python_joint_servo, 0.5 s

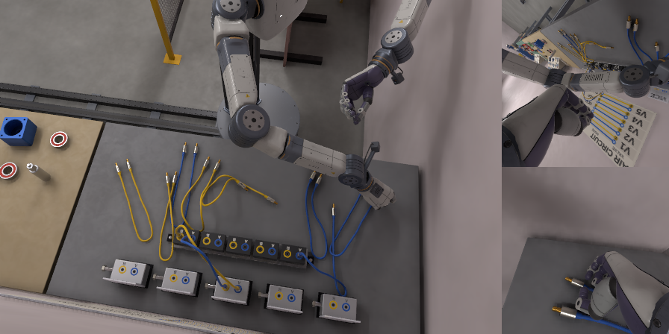R joints 78 42 -99 70 80 -29 35, 709 -236 13, 2 28 -96, 100 6 3, 7, tips 18 31 105, 18 62 106, 6 43 74, -10 40 65, -21 39 59. L joints 102 10 -99 86 -22 18 5, 539 -250 332, 54 -84 4, 72 48 51, 0, tips 14 -46 122, 22 -51 126, 4 -49 125, -13 -51 122, -28 -53 109. Torso joints 707. Base. Camera 658 -797 1184, -26 29 -92, 76 65 -1
right.servo_j([1.361, 0.736, -1.733, 1.215, 1.397, -0.510, 0.617])
right.gripper.move(0.007)
right.move_thumb(0.018, 0.031, 0.105)
right.move_index(0.018, 0.062, 0.106)
right.move_middle(0.006, 0.043, 0.074)
right.move_ring(-0.010, 0.040, 0.065)
right.move_little(-0.021, 0.039, 0.059)
left.servo_j([1.773, 0.171, -1.733, 1.508, -0.385, 0.310, 0.084])
left.gripper.move(0.000)
left.move_thumb(0.014, -0.046, 0.122)
left.move_index(0.022, -0.051, 0.126)
left.move_middle(0.004, -0.049, 0.125)
left.move_ring(-0.013, -0.051, 0.122)
left.move_little(-0.028, -0.053, 0.109)
torso.move(0.707)
base.move(0.000, 0.000, 0.000)

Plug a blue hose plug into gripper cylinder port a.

right.servo_j([1.324, 0.696, -1.736, 1.169, 1.376, -0.480, 0.630])
right.gripper.move(0.008)
right.move_thumb(0.017, 0.030, 0.106)
right.move_index(0.017, 0.064, 0.107)
right.move_ring(-0.010, 0.040, 0.066)
right.move_little(-0.021, 0.039, 0.060)
left.servo_j([1.770, 0.169, -1.731, 1.502, -0.385, 0.315, 0.082])
left.gripper.move(0.001)
left.move_thumb(0.019, -0.068, 0.111)
left.move_index(0.019, -0.035, 0.119)
left.move_middle(0.005, -0.044, 0.122)
left.move_ring(-0.013, -0.052, 0.122)
left.move_little(-0.027, -0.053, 0.109)
